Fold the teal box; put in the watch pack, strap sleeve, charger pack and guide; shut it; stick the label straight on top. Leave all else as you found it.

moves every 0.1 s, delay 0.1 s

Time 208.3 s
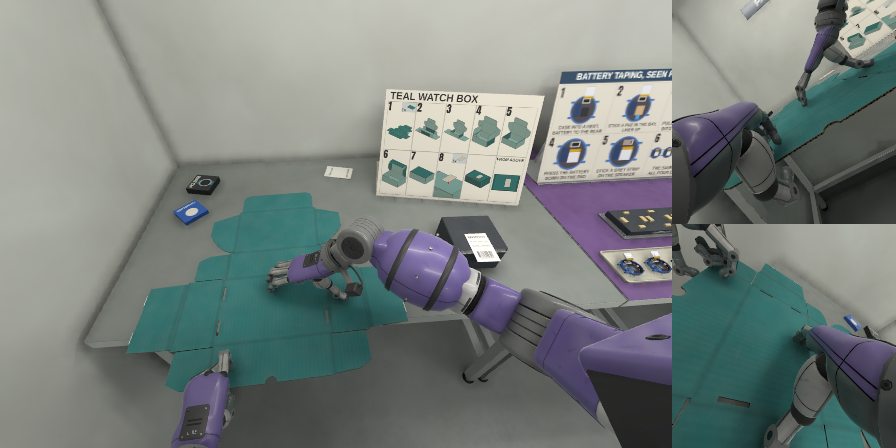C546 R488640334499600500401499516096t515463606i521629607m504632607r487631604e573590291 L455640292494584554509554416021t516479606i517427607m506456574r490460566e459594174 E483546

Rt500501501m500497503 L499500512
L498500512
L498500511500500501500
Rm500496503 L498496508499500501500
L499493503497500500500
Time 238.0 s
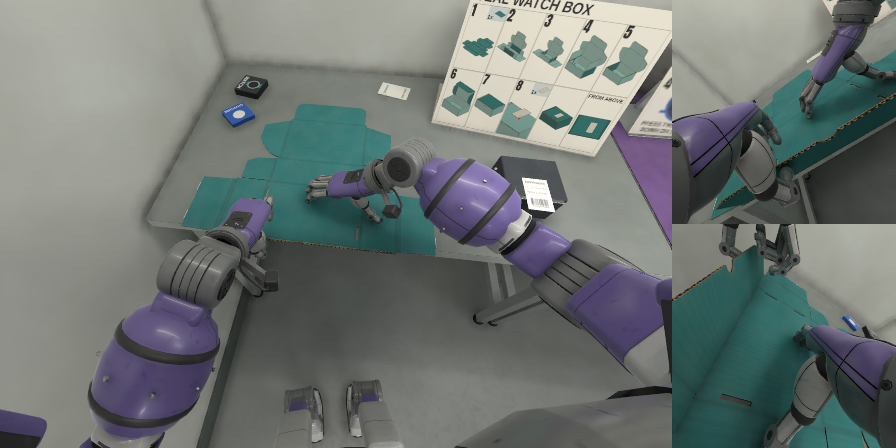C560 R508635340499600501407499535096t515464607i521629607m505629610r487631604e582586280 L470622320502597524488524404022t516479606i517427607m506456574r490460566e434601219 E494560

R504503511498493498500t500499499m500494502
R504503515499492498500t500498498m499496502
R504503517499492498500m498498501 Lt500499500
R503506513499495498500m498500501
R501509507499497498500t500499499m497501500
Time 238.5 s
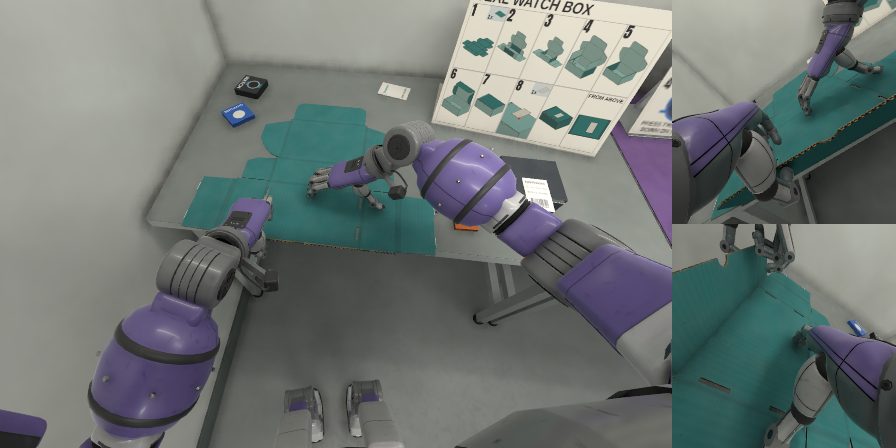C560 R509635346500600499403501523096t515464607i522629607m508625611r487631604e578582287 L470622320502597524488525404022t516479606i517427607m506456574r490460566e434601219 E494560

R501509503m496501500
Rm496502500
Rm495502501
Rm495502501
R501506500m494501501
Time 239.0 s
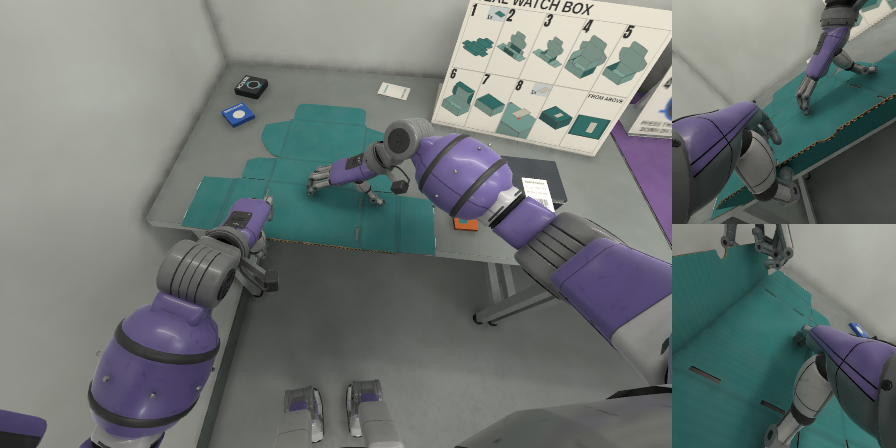C560 R509636348499600500402499521096t515464606i522629607m507628608r487631604e578582287 L470622320502597524488525404022t516479606i517427607m506456574r490460566e434601219 E494560

R501507500
Rm495499502
R501507500
hold
R501508500m496497503
Rm497496503
R501508500498501497500t501500501m497495504
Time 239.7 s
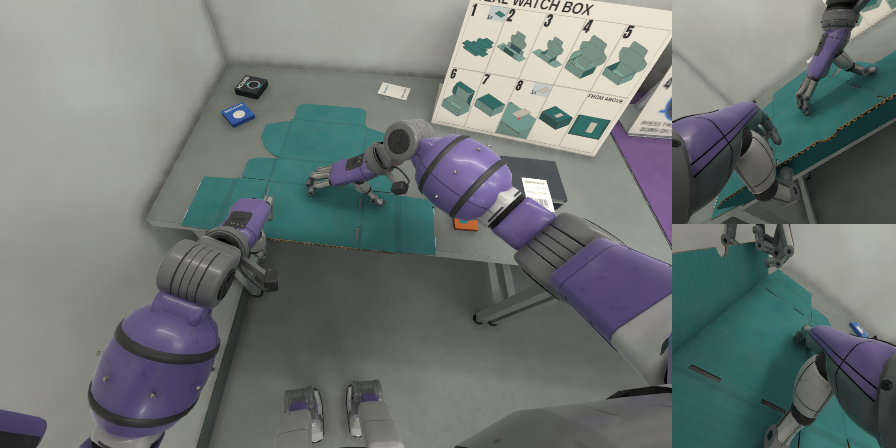C560 R509636348499600500402499521096t515463606i522629607m503633607r487631604e578583287 L470622320502597524488525404022t516479606i517427607m506456574r490460566e434601220 E494560

hold
hold
Rm497494504 L500500505498500500500
Rt499501501 L500498509497501500500
Rm498494505 L500497511496501500500
Rt499501500m498493505 L500497511495501500500
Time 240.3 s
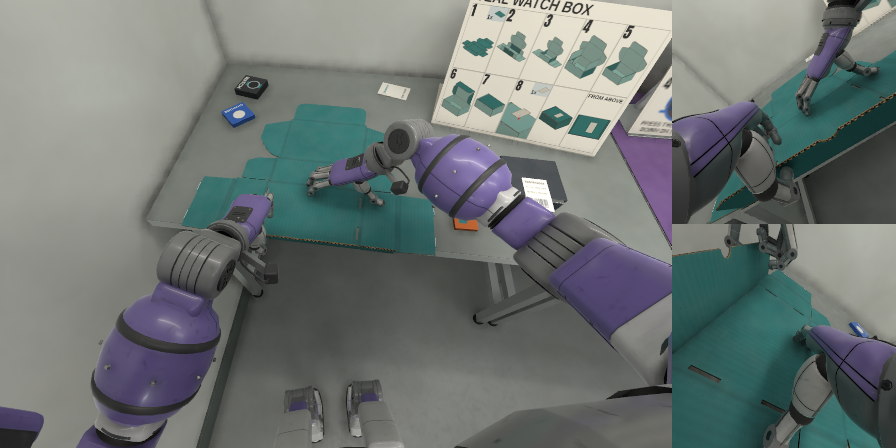C560 R509636348499600500402499521096t515463606i522629607m503632607r487631604e578583287 L470621322502598521487521403022t516479606i517427607m506456574r490460566e434602224 E494560

Rt500501500 L501497514494501501500
L502498517493500501500
Rm498492505 L503499518492500501500
L503501517492500501500
L503502517492500501500
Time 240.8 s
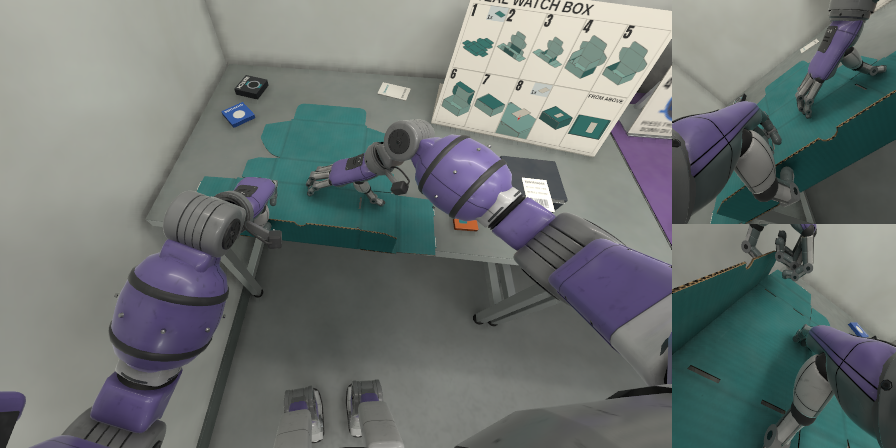C560 R509636348499600500402499521096t515463605i522629607m504632607r487631604e578583287 L471620329501600508486508401022t516480607i517427607m506456574r490460566e437603239 E494560

Rm498491506 L504504517492500501500
L504505517
Rt500502502 L504506517498500500500e499496517
Rm498491506 L503508516
Rm498490506 L502510515e494496512
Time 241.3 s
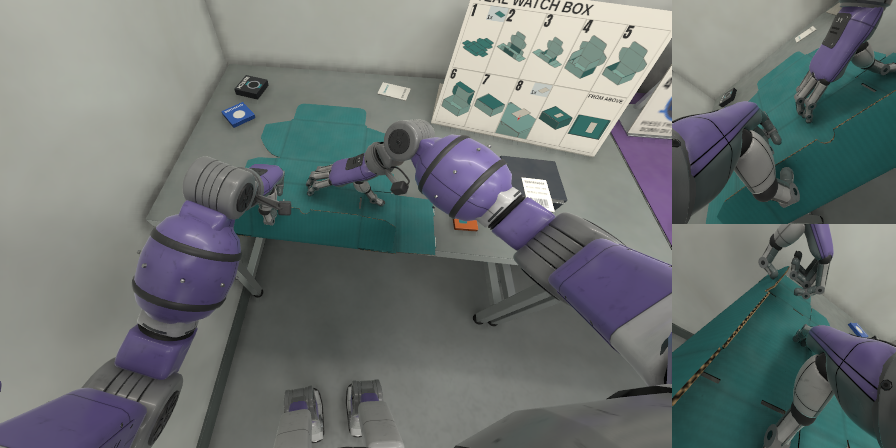C560 R509636348499600500402499521096t515463606i522629607m504632608r487631604e578583287 L473623337500600500486500401022t516480607i517427607m506456574r490460566e439601250 E494560

L504512514
L503511513t501498499
L503509510
Rm499490506
Rm500490506 Lt502496500
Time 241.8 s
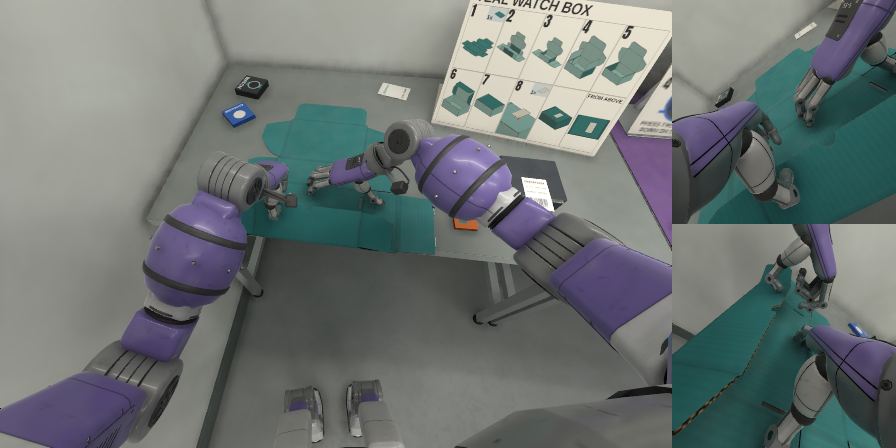C560 R509636348499600500402499521096t515464606i522629607m502631608r487631604e578583288 L474626342499600500486500401024t516481606i517427607m506456574r490460566e438600254 E494560

hold
Rt501502502 Lt502495500
Rm501490505
L501505504t503495500
Lt503494500
Rm501490505 L501505503
Rm502490505 L502502499
L502499495t503493500
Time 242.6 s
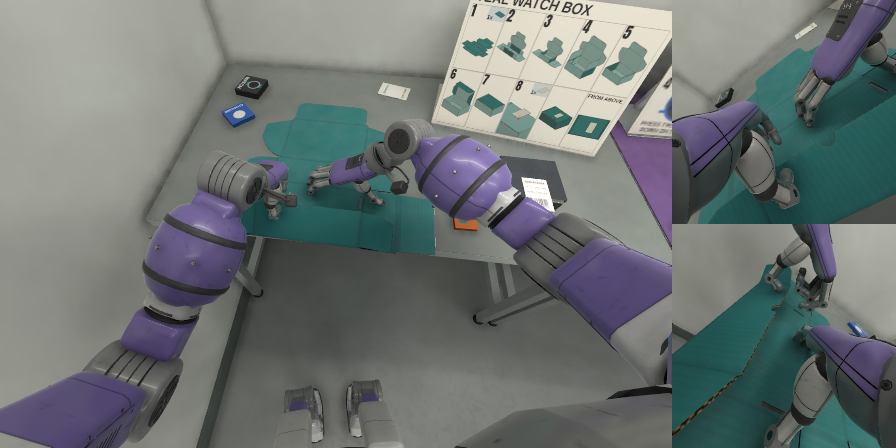C560 R509636348499600500402499522096t515464606i522629607m503631608r487631604e578583288 L474626341499600500486500401023t516480606i517427607m506456574r490460566e438600254 E494560

L501496491
L498494487t503495500
Rm501489506 L497494485501500499500
L498495484502500499500t501500500
L498496483504500499500
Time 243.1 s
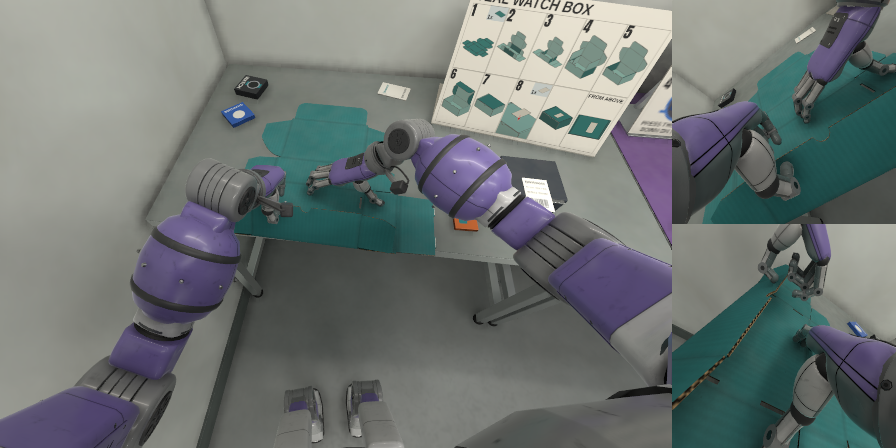C560 R509636348499600500402499522096t516463606i522629607m504631608r487631604e578583287 L473623334501600502486502401017t519474606i517427607m506456574r490460566e436601247 E494560

Rt499502501 L498496483506500499500t500502501
L498498484507500499500t499503501
L498500484508500499500
L498501484508500499500t498503500
Rm500489507 L498502485507500499500
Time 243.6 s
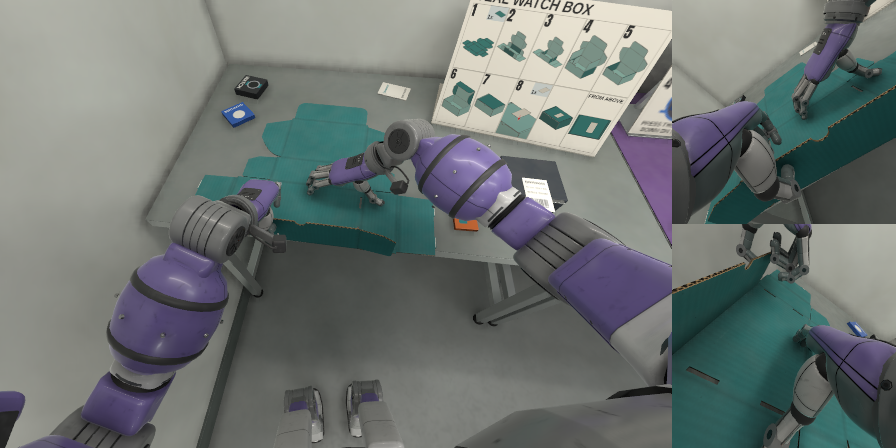C560 R509636348499600500402499522096t516464606i522629607m504631608r487631604e578583287 L472621326502599514486514402020t518478607i517427607m506456574r490460566e433602236 E494560

Rt499502502 L499502491505500500500
hold
hold
hold
hold
R503501498497502496500 L499497500499500500500
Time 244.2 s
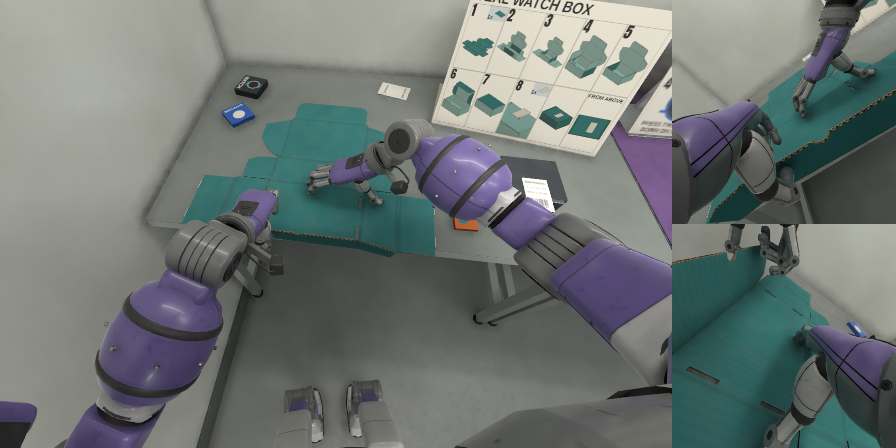C560 R509636348498600500402498522096t515464606i522629607m504631608r487631604e578583287 L472622323503598520486520403022t517479606i517427607m506456574r490460566e432601228 E494560

R504494498496505496500 L499493500498500500500
R504488499495507496500t500500501 L500491499498500500500
R504486500495507497500t500499499m500495502 L500491499497501500500
R508486503495508500500m500505497 L500491498
R513489506493509502500m500509495 L499492498498500500500
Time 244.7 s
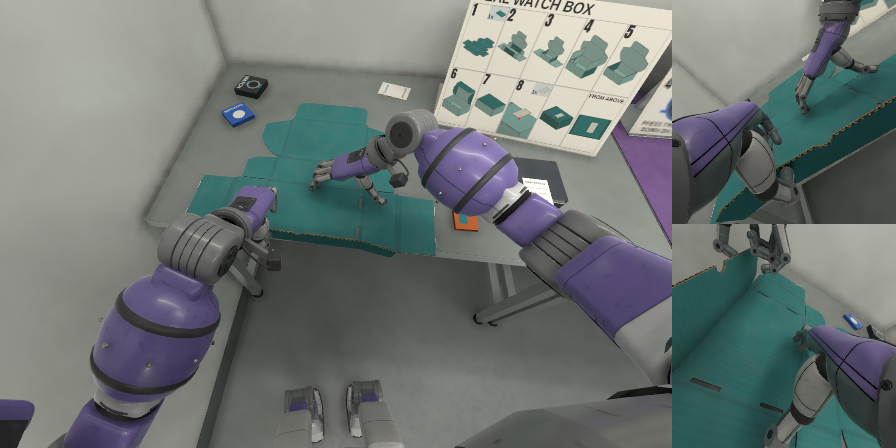C560 R511630347501600493405503532096t515465607i522629607m504620614r487631604e580581288 L471617323503599517485517403022t517479607i517427607m506456574r490460566e431601231 E494560

R517491507492510503500t500499499m500509495 L500493498497500500500
R518491507493510503500 L501492500497501501500
R518491507493510503500m500502498 L503493503497500501500
R517493506493510503500 L505495507497500500500
R518492507493510503500 L505496509497500500500
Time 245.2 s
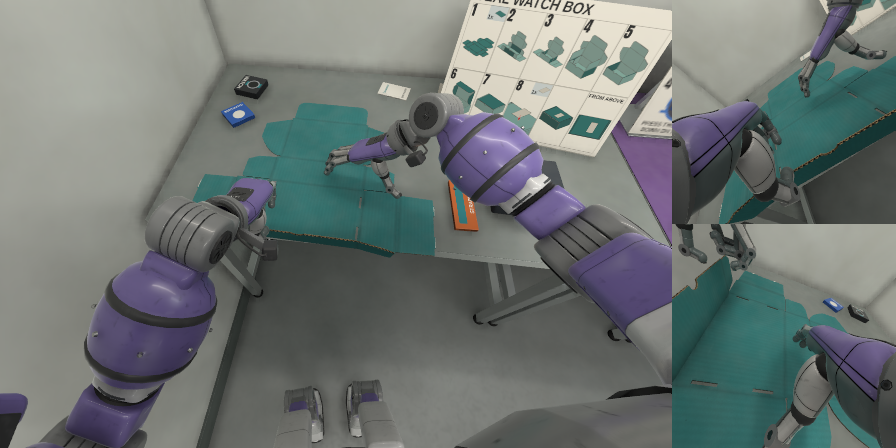C560 R519625350494598482412503547096t515464606i522629607m504630609r487631604e583579287 L472614322502599513485513402022t517479607i517427607m506456574r490460566e432602235 E494560

R518493507493509503500 L505496509497500501500
R518492507493510503500 L505496509497500501500
R517493506493510503500 L505496509497500500500
R517492506493510503500 L506495509496500500500
R517492506493510504500 L505495509
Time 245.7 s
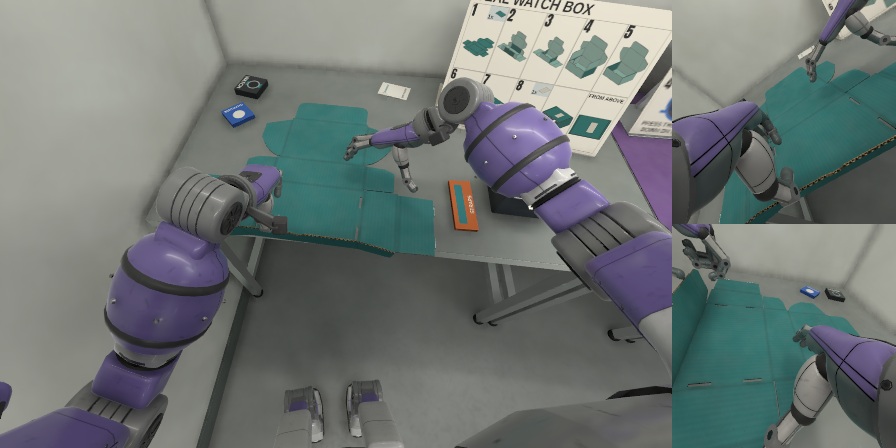C560 R528621353484594472421505562096t515464606i522629607m504630608r487631604e587577287 L475611327501600507485507401022t517479607i517427607m506456574r490460566e436602244 E494560

R518492507493510503500 L505495509497500500500
R518491506493509503500 L504496508497500501500
R517491506493509503500 L504496508497500501500
R516492506493509503500 L504496508497500500500
R510495504496506502500 L502497506498500500500
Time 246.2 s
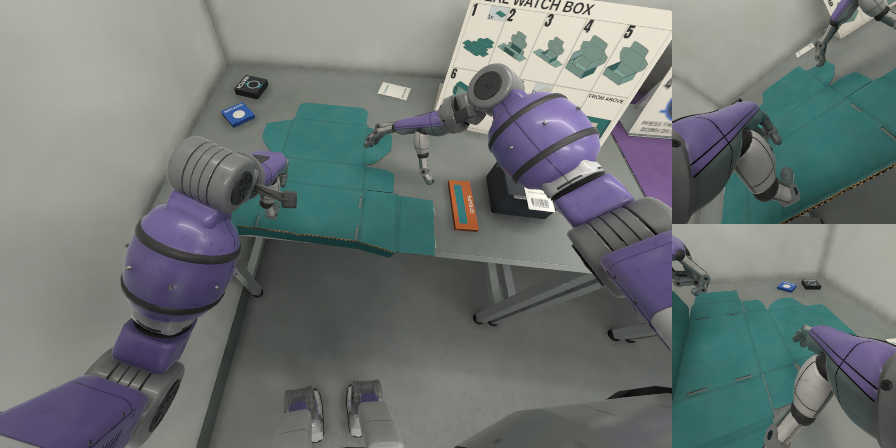C560 R537616356472589464433509574096t515464606i522629607m504630608r487631604e590574287 L477609331500600501485501401022t517479607i517427607m506456574r490460566e439600253 E494560

R503498501
R500500500
R500500500500500500500
hold
R500501500
L500500499
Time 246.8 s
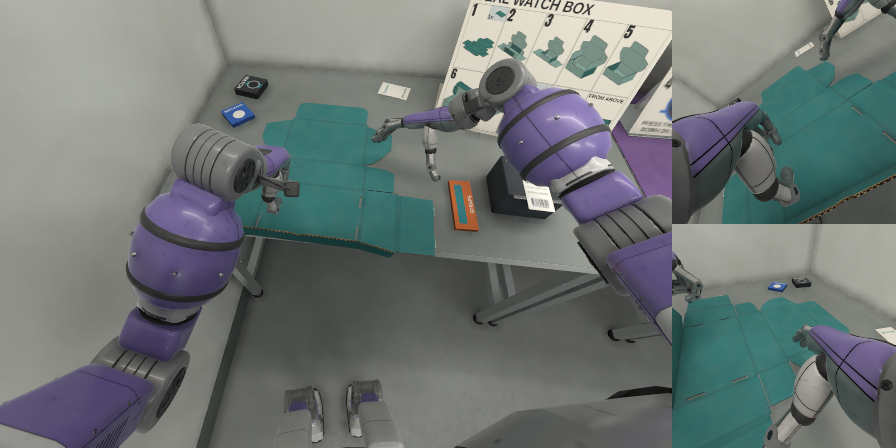C560 R540614357468587462437511577096t515464606i522629607m504630608r487631604e591574287 L478608333500600500485500401022t517479607i517427607m506456574r490460566e440600255 E494560

R500502500
hold
hold
hold
Rt505503503i500501500m500501500
Rt533524511i501504498m500505501r500501500
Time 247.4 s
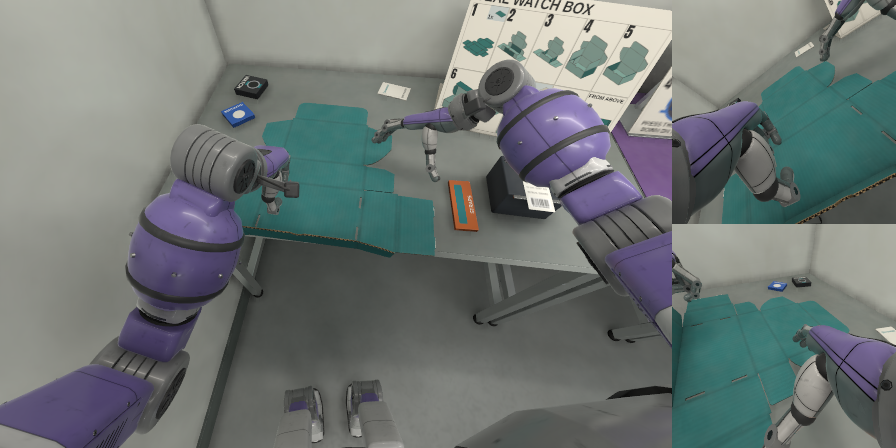C560 R540615357468587462437511577096t515464606i522629607m504630608r487631604e591574287 L478608333500600500485500401022t517479607i517427607m506456574r490460566e440600255 E494560

Rt560556505i503509494m500512500r499503500
Rt563588487i504511492m500516498r497510496
Rt531604465i504508494m500517493r496510496
Rt489591459i502504496m500510495r496509494
Rt473556474i501502497
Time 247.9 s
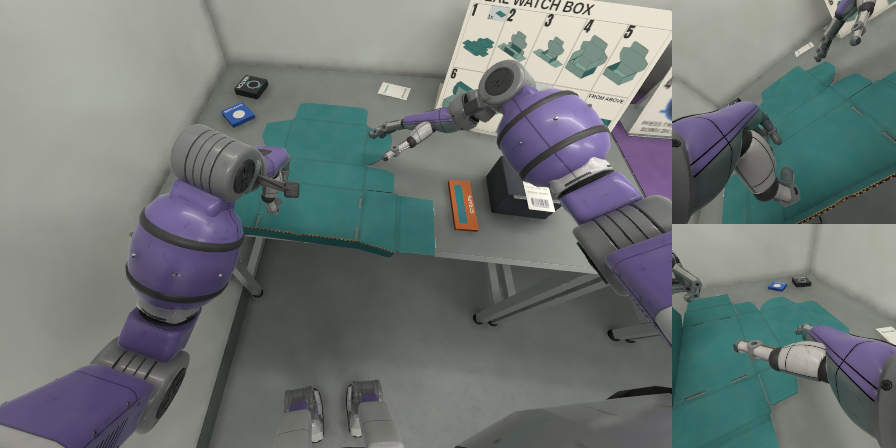C560 R540615357468587462437511577067t588564591i526641599m504650604r484642600e591574287 L478608333500600500485500401022t517479607i517427607m506456574r490460566e440600255 E494560

Rt480520493i501500500m500499501
Rt489501506i501493508m500478517r500491508
Rt489490515i502485514m500421519r503448524
Rt481484517i502473520m501392482r506404502
Rt475484512m501414446r507405455
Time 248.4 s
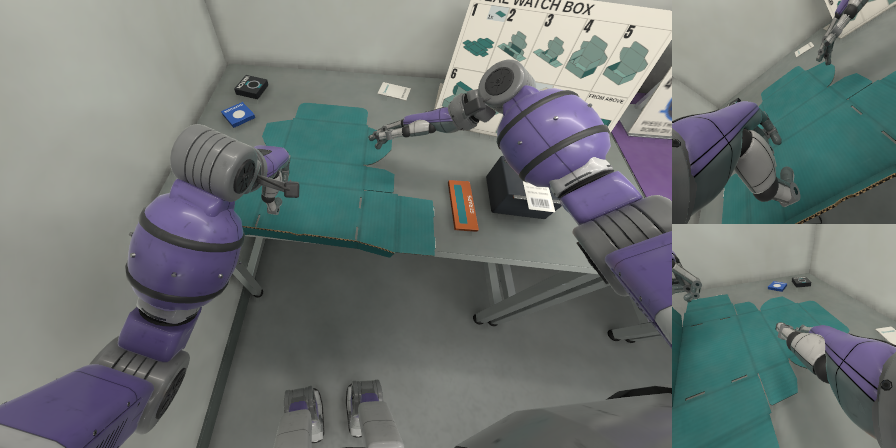C560 R540615357468587462437511577007t556595585i528632608m504603626r484615617e591574287 L478608333500600500485500401022t517479607i517427607m506456574r490460566e440600255 E494560

Rt480487506m501462443r506443442
Rt488492503i500492504
Rt496496501i500495503m500500491
Rt499498501i500496502r500501494
Rt500499500 Lt500500501i500499502
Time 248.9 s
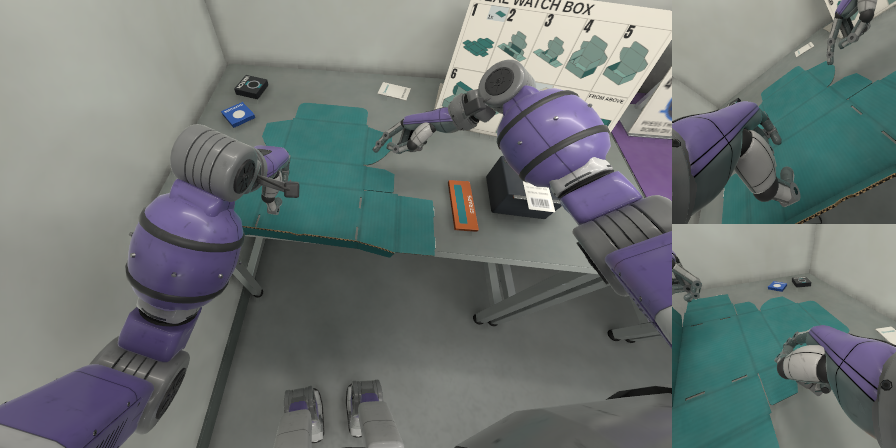C560 R540615357468587462437511577000t533579595i529611621m505540565r490536563e591574287 L478608333500600500485500401022t517479607i517427607m506456574r490460566e440600255 E494560

Lt501505508i499492510m499499511r500501505
Lt501516516i501480517m498488532r499498527
Lt501526516i503474515m498459548r498471551
Lt498527509i504479507m499446540r497443550
Li504490501m500454519r499441529
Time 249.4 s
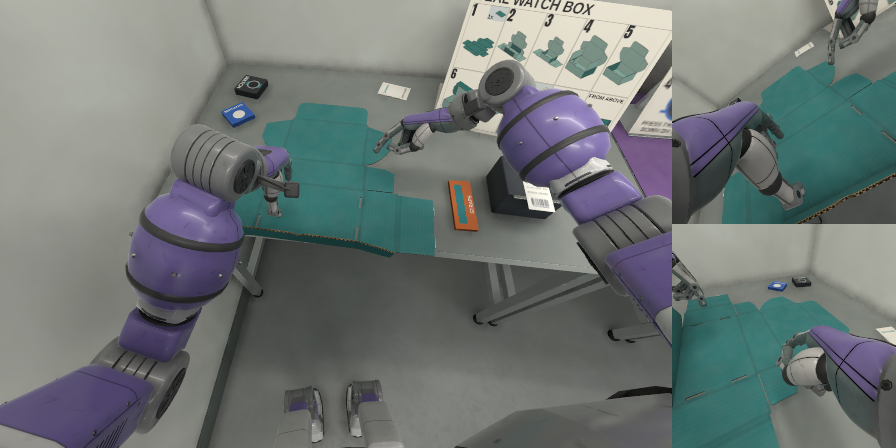C560 R540615357468587462437511577000t533578595i529610621m505540564r490537559e591574287 L478608333500600500485500401065t518499624i518402626m504435617r489450606e440600255 E494560

Li502495499m500475502r499458506
Lt499503499m500486499r500483498
Lr500491498
Lm500495500r500496499
hold
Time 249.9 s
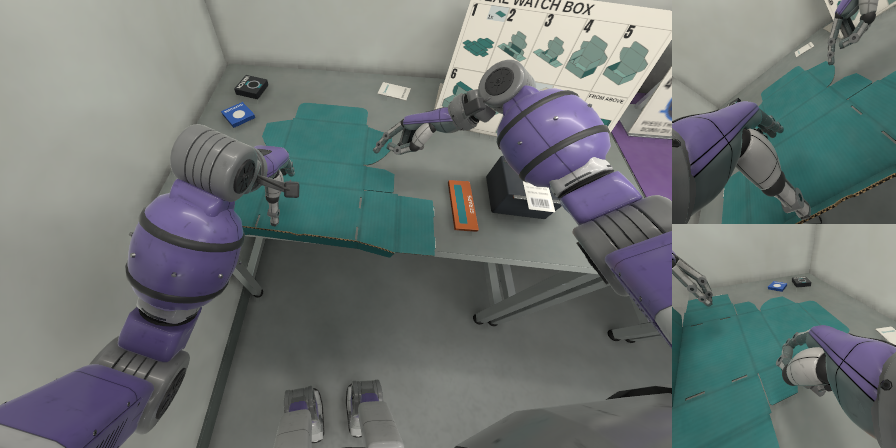C560 R540615357468587462437511577000t533578595i529610621m505540564r490537559e591574287 L478608333500600500485500401096t515512623i521396625m504394626r488394622e440600255 E494560

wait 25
Rt500500499
Rt508488510
Rt510476519
Rt511476518
Rt512474513
Rt513467510
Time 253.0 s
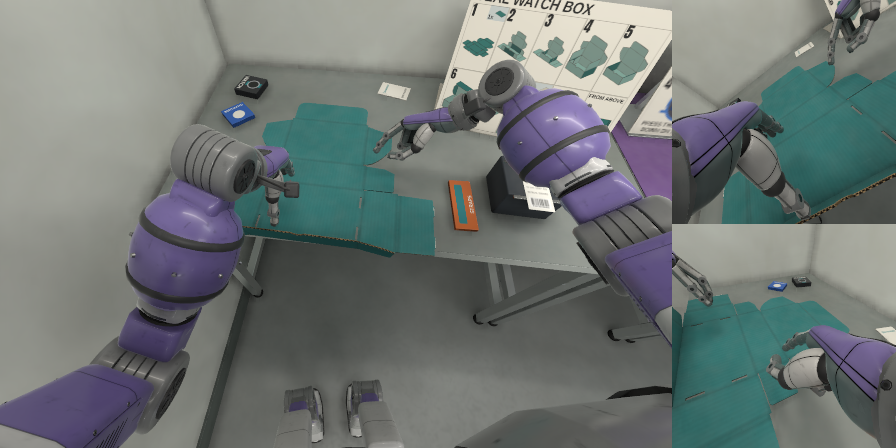C560 R540615357468587462437511577003t543556612i529610621m505540564r490537559e591574287 L478608333500600500485500401096t515512623i521396625m504393625r487393621e440600255 E494560

Rt513466507
Rt513465502
Rt512467496
Rt512472492
Rt511479491
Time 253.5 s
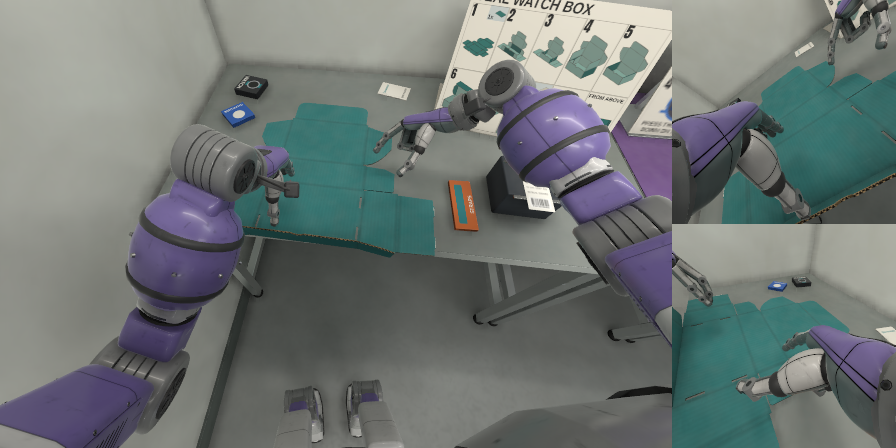C560 R540615357468587462437511577053t563507618i529610621m505540564r490537559e591574287 L478608333500600500485500401096t515512623i521396625m504393625r487393621e440600255 E494560

Rt510487492
Rt509493493
Rt510498493
Rt512501492
R500499500t512503492
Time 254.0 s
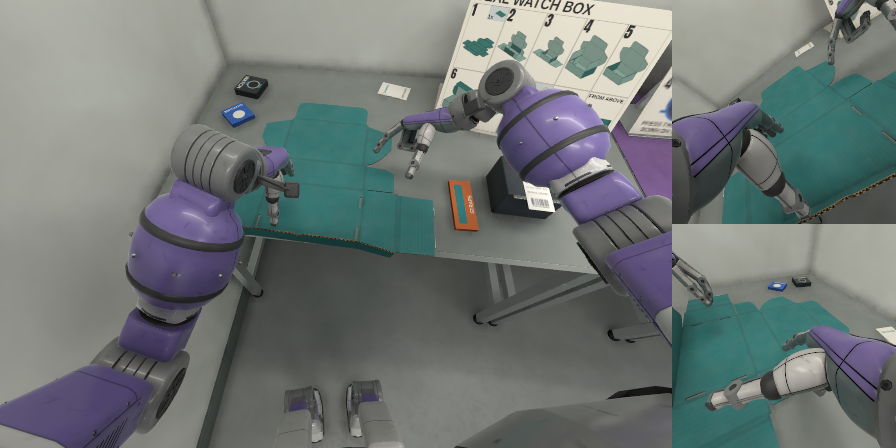C560 R540615357468587462437511577070t579490606i529610621m505540564r490537559e591574287 L478608333500600500485500401096t515512623i521396625m504393625r487393621e440600255 E494560

Rt512503491
R500499500t512504490
Rt511504489
Rt511505489
Rt509504490
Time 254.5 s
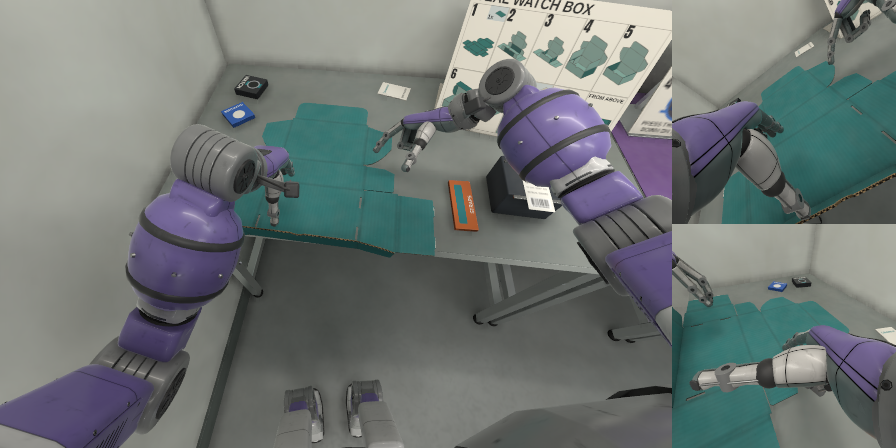C560 R540614357468587462437511577065t596495592i529610621m505540564r490537559e591574287 L478608333500600500485500401096t515512623i521396625m504393625r487393621e440600255 E494560

Rt507503492
Rt508504489 L501502501e495498502
Rt508505488 L503508506e491496504
Rt508506488 L505514511e491496506
Rt506506489 L507517512
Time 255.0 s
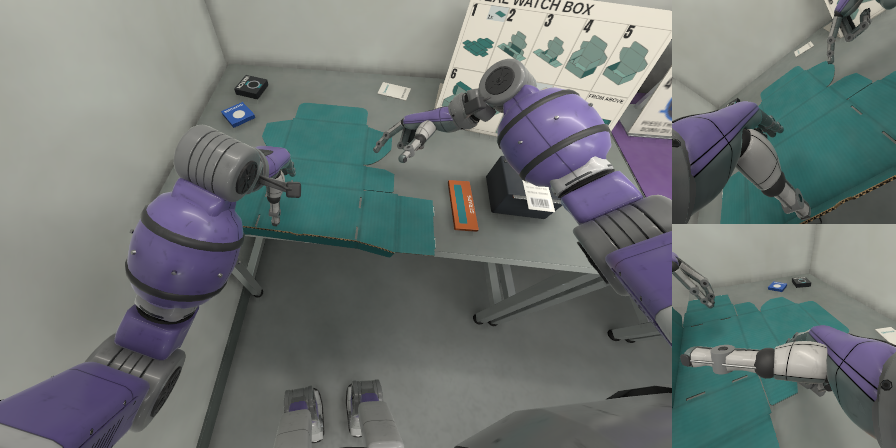C560 R540614357468587462437511577057t611503574i529610621m505540564r490537559e591574287 L479610334500600500485500401096t515512623i521396625m504393625r487393621e438599257 E494560

Rt505505490 L507518511
Rt505505488 L504519506501500500500
Rt504504490 L501521502
Rt504504491 L500523501501500500500
Rt503505490 L500522501
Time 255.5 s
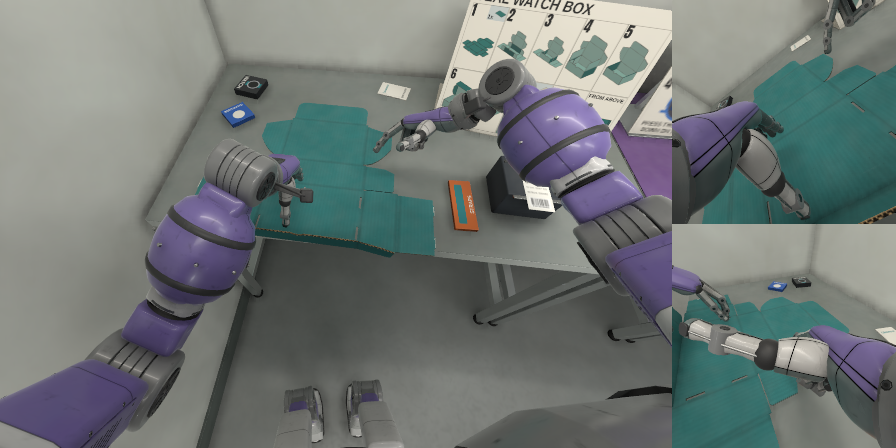C560 R540614357468587462437511577049t619511557i529610621m505540564r490537559e591574287 L481621338500600500485500401096t515512623i521396625m504393625r487393621e438599255 E494560

Rt503506489 L501522500501500500500
Rt503507489 L501519500
Rt502504492 L501510500501500500500
hold
L500500500
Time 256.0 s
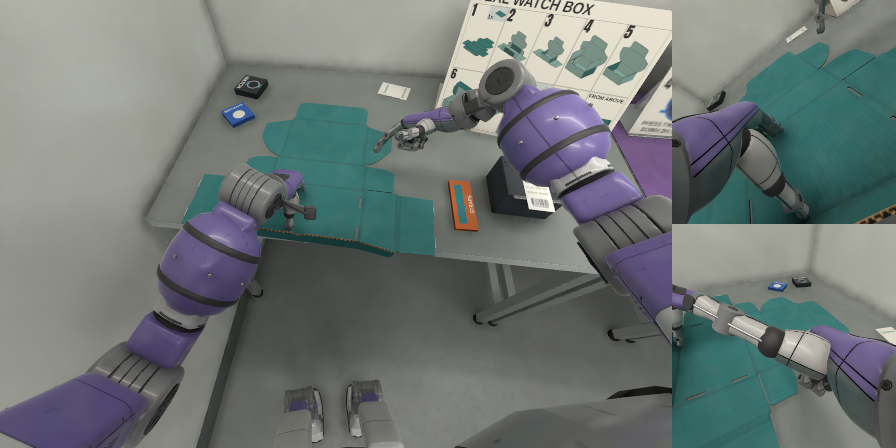C560 R540614357468587462437511577041t623519543i529610621m505540564r490537559e591574287 L481629338500600501485501401096t515512623i521396625m504393625r487393621e439600252 E494560

hold
hold
L500501500
L500505500
L500507499
L500506499
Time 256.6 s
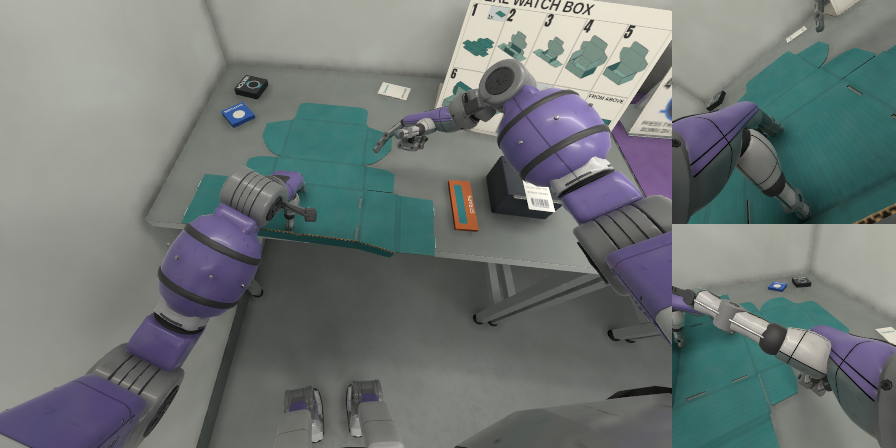C560 R540614357468587462437511577041t623519541i529610621m505540564r490537559e591574287 L481631338500600501485501401096t515512623i521396625m504393625r487393621e439600252 E494560

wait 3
L500502500m500501500
hold
hold
L500502499m500501501
L500502497
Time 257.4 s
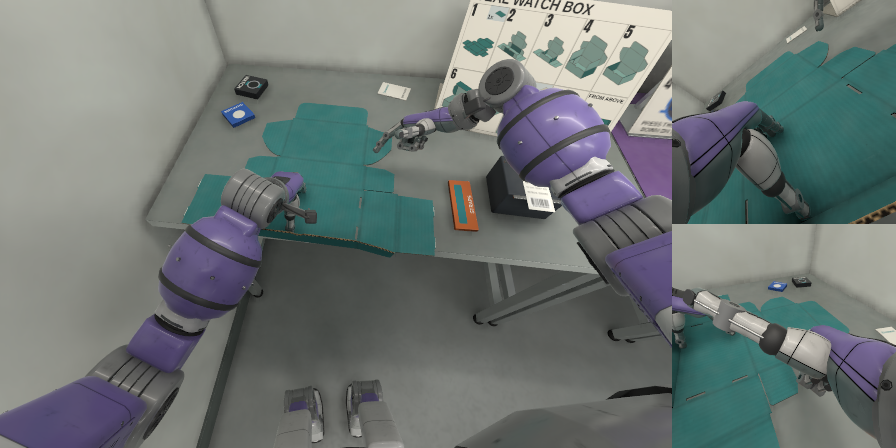C560 R540615357468587462437511577041t623519541i529610621m505540564r490537559e591574287 L481631338500600502485502401096t515512623i521396625m504393625r487393621e439601251 E494560

L499502495
L499502494
L499502493499499499500t500502499
L499502492t500504498
L499502492
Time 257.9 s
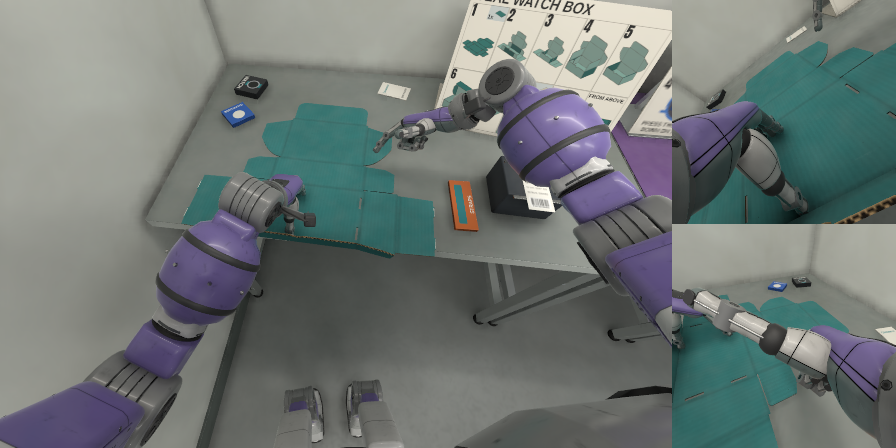C560 R540615357468587462437511577041t623519541i529610621m505540564r490537559e591574287 L481631336501600502486502401096t515508624i521396625m504393625r487393621e438601249 E494560

L499502493t501506498
L499502493t501505499
L498502493499499500500t501504499
L498502492t501502499
L499502492t501501500m500502500
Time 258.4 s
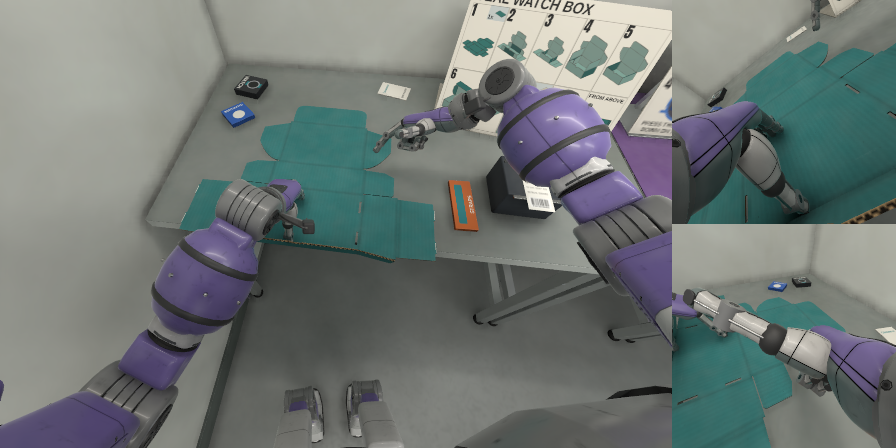C560 R540614357468587462437511577041t623519541i529610621m505540564r490537559e591574287 L480631333501600502487502401096t516508623i521396625m504393625r487393621e437602246 E494560

L499502493t500501500
L499502495499499500500t500501500
Lt500502500
L500502498
Lm500501500
hold
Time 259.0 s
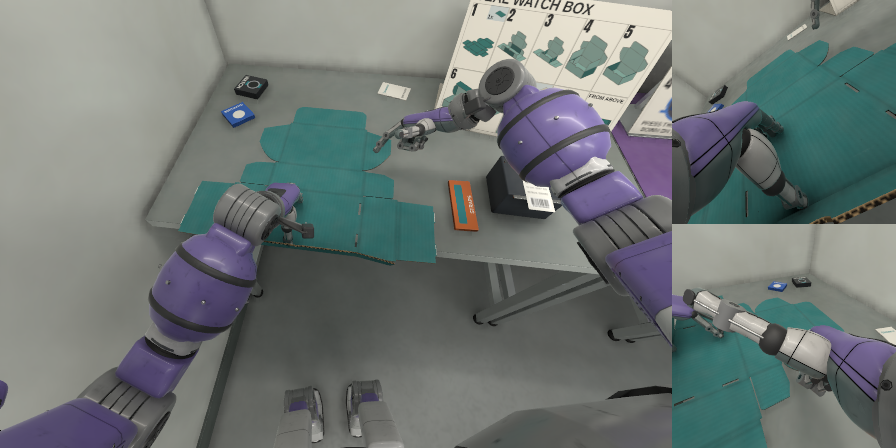C560 R540615357468587462437511577041t623519541i529610621m505540564r490537559e591574287 L480631331501600501488501401093t516504625i521396625m504394625r487393621e437602245 E494560

Lt500504498
Lm499500500
hold
hold
hold
Lm500500501
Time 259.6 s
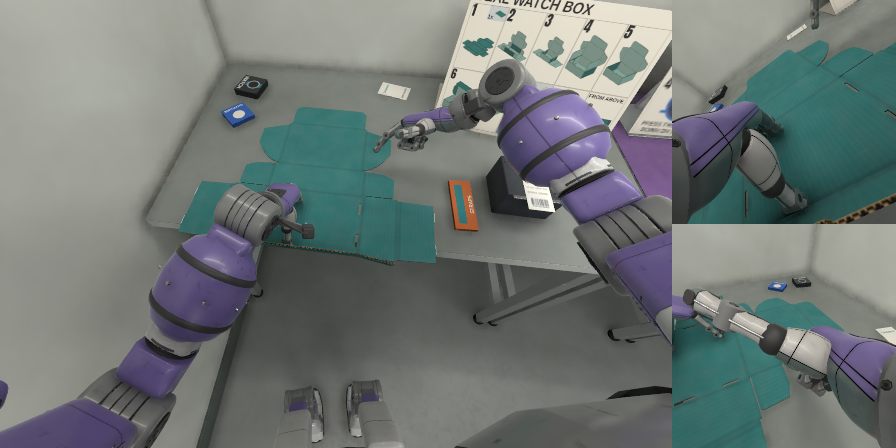C560 R540614357468587462437511577041t623519541i529610621m505540564r490537559e591574287 L480631331501600501487502401094t516504623i521396625m504394625r487393621e437602245 E494560

Lt501504500
hold
hold
Lt501504499
Lm500499500
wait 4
Lm500499499
hold
hold
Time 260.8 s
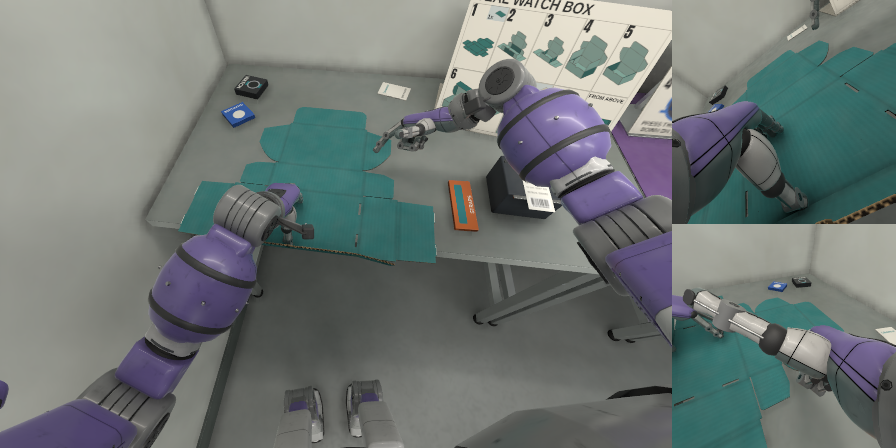C560 R540614357468587462437511577041t623519541i529610621m505540564r490537559e591574287 L480631331501600502487502401094t516504624i521396625m504394625r487393621e437602245 E494560

Lm500499500
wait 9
R503501503498504502500
R507501506497508505500 Lm500500501
R509502507497510507500
R508502507497511507500
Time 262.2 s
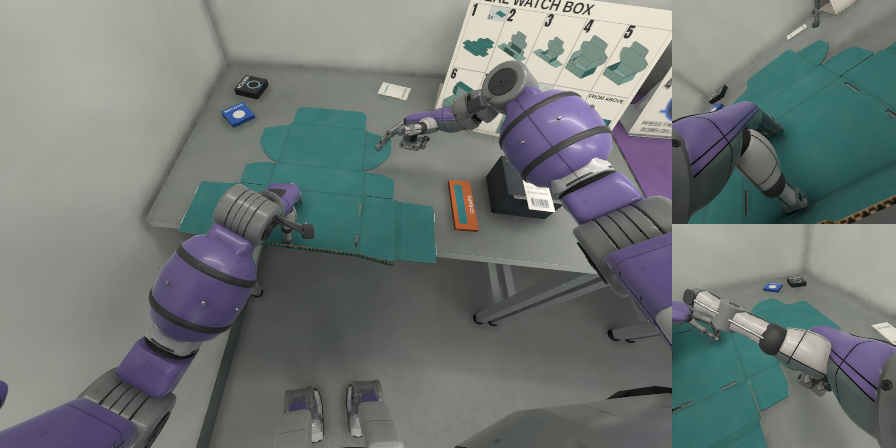C560 R541615358461584462443510581041t623519541i529610621m505540564r490537559e592574286 L480631331501600501488502401095t516504624i521396625m504393625r487393621e437602245 E494560

R507502507497510506500
R507503508497510506500
R507503507497510506500 Lm500501500
R507503507497510506500
R507502506497510506500
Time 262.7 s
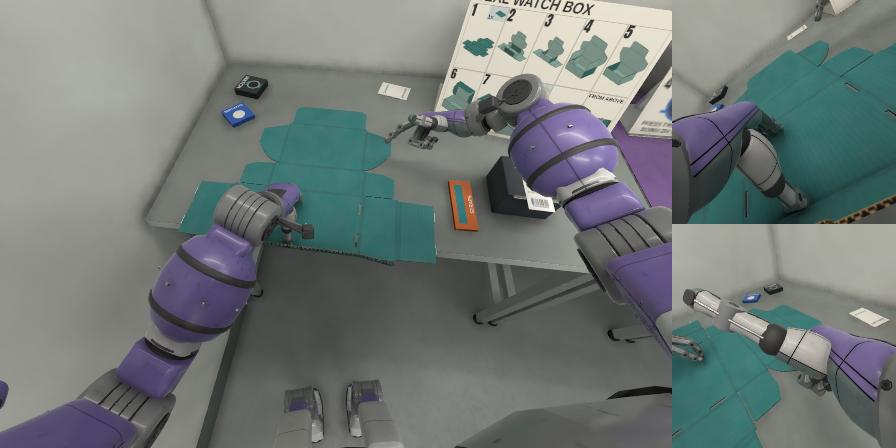C560 R544616362446577466456509590041t623519541i529610621m505540564r490537559e592576284 L480631331501600502488502401095t516505624i521396625m504393626r487393621e437602245 E494560

R507503506497510506500
R507503506497510506500
R507503506497510507500
R507502507497510507500
R506504506497510506500 Lm499501500
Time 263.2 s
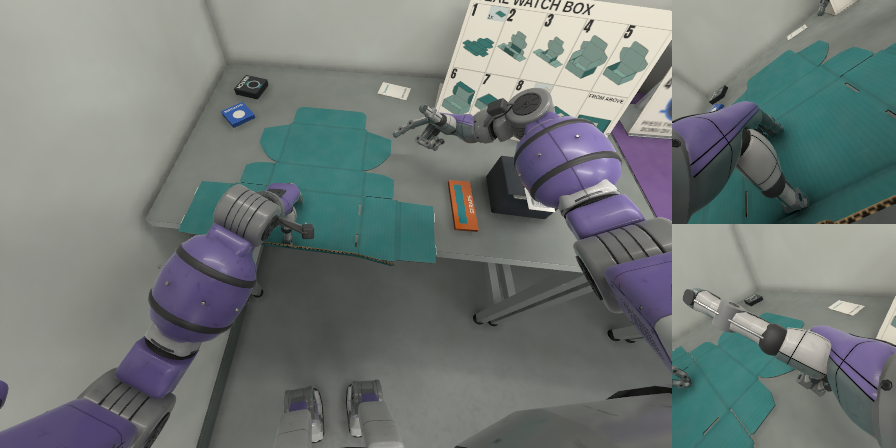C560 R548617366430567474474510596041t623519541i529610621m505540564r490537559e591578282 L480631331501600502488502401095t516505624i521396625m504393625r487393621e437602245 E494560

R505507504498509506500
R505512501499509505500
R505514500499508505500
R505514500499508506500 Lm500501500
R505514500500508506500
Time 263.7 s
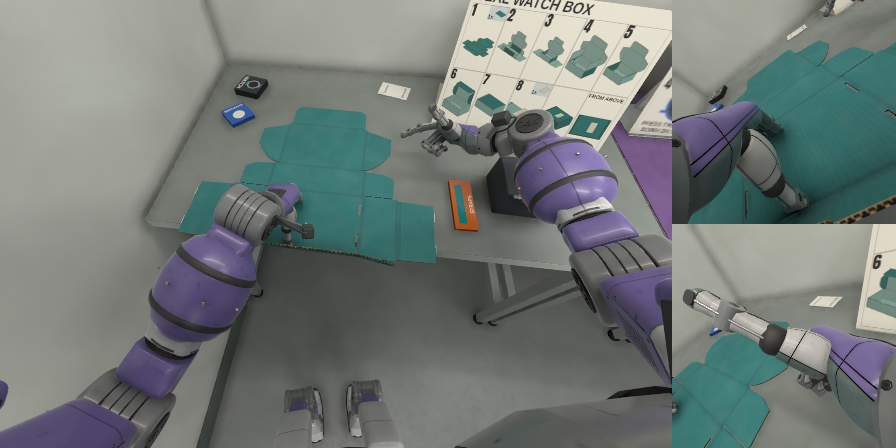C560 R550621368421559483488511599041t623519541i529610621m505540564r490537559e591581279 L480631331501600502487502401095t516505624i521396625m503393625r487393621e437602245 E494560

R505514499500508505500
R502509499
hold
R500500501
hold
